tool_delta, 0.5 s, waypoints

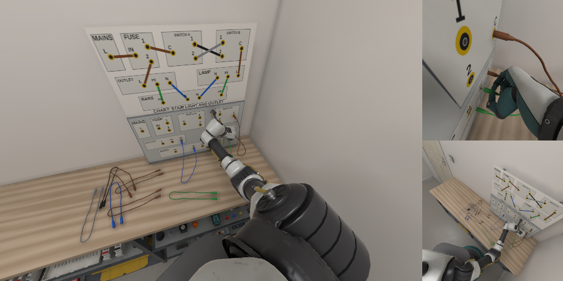R 93 598 686, -12 89 44, 96 0 27, 0, tips 18 36 106, 19 56 109, 7 45 63, -10 43 56, -22 42 50. Base. Head -43 43. Camera 750, 0 68 73, 100 0 0

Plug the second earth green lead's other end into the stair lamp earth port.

R505499500500500500500t503522485i505478481m500500500r500500500l500500500 B500500500 E499500
